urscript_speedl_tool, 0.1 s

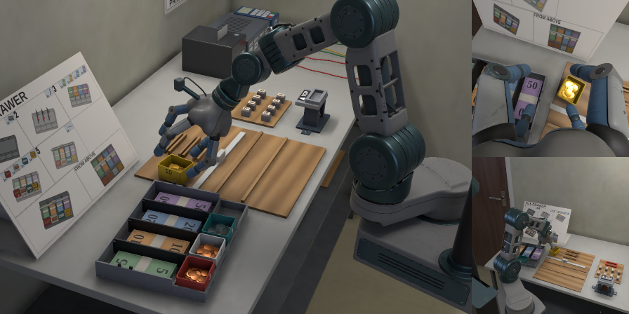R -93 791 1283, -59 81 1, 59 42 69, 102, tips 0 -61 157, 61 0 158, 0 60 157, -61 0 158. Camera 909, 2 53 85, 100 -4 0

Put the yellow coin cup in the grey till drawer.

speedl(in_tool([0.107, 0.038, 0.037, -0.28, 0.36, 0.58]), a=5)
rq_move(92)
set_thumb([0.000, 0.000, 0.000])
set_index([0.000, 0.000, 0.000])
set_middle([0.000, 0.000, 0.000])
set_ring([0.000, 0.000, 0.000])
